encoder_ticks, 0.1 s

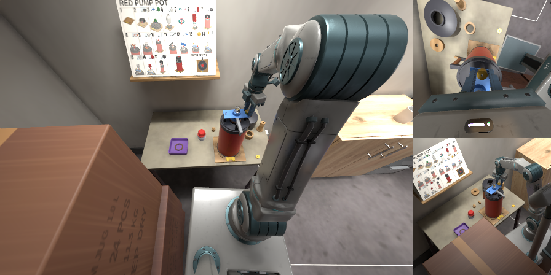R joints -2 14 -7 109 2 58 63, 501 -31 1041, 0 1 -100, -93 -36 0, 30. Torso joints 510. Base. Head 2 54. Camera -4 153 1512, 58 2 -81, 4 -100 0
2028,2207,1970,3284,2075,2705,2764,30,510,0,0,2048,2073,2666

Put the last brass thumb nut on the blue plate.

2027,2197,1969,3273,2073,2725,2766,30,510,0,0,2048,2072,2666
